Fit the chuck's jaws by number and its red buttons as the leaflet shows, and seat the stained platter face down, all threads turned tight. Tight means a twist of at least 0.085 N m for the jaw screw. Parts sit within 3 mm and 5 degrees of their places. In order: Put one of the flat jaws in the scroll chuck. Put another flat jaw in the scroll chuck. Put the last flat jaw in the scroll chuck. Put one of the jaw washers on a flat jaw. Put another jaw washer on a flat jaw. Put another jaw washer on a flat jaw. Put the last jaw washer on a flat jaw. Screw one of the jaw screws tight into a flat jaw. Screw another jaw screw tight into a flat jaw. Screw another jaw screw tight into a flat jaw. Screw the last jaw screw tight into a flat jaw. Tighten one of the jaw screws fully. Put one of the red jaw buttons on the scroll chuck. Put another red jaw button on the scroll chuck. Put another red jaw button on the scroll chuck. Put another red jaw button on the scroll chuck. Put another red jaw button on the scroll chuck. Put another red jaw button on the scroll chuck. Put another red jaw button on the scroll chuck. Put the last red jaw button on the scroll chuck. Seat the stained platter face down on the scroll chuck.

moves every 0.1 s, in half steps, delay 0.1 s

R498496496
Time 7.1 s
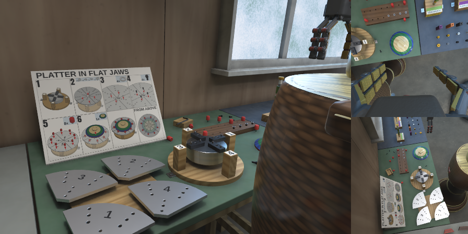C519 R623512443500600500590500544132e595371371

R488496492
R470498486
R442500473
R416502461
R394502453
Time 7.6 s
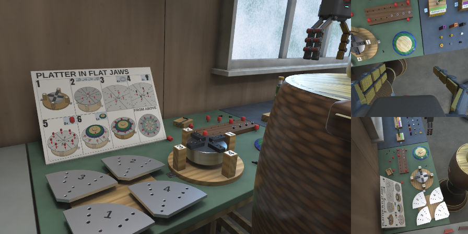C519 R615512440500600500590500544132e593370369

R385502449
R379502447
R379504445
R379504445
R379504447
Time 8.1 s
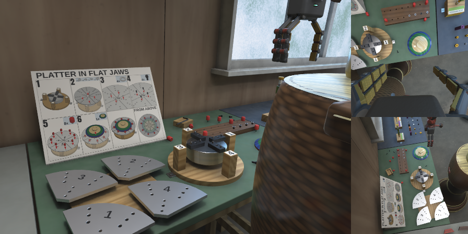C519 R586514428501600501590498544132e581366360

R379504447
R379504445
R379504445
R379504447
R383504449
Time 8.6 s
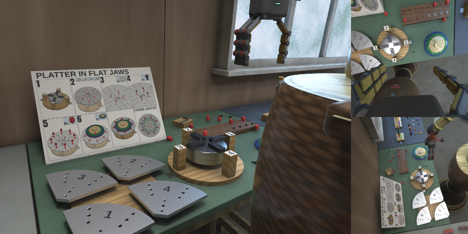C519 R555516415502600501590498544132e571364352

R389504451
R402502457
R418502465
R440500473
R460500482
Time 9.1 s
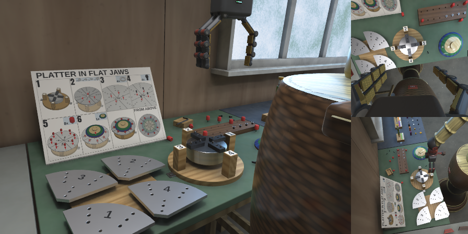C519 R530517405501600501590498544132e562364350

R480498490
R494498496
hold
hold
hold
